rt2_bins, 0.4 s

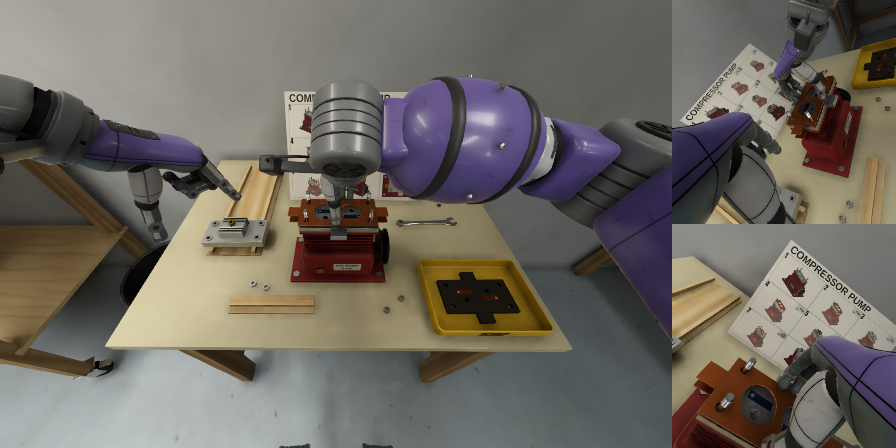R 494 -1 183, 1 -2 -100, 100 -3 1, 56, tips 14 11 124, 21 80 125, 4 84 125, -12 75 121. L 414 197 247, 0 0 -100, -73 69 0, 67, tips 15 10 123, 16 -102 125, 6 -43 74, -10 -41 66. Base. Head 0 48. Camera 181 0 477, 67 0 -74, 0 -100 0

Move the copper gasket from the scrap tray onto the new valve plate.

0 128 128 125 128 128 128 146 128 125 129 128 130 128 128 129 128 128 129 128 128 128 128 128 128 128 75 128 128 128 128 128 128 128 128 128 128 128 128 128 128 128 128 128
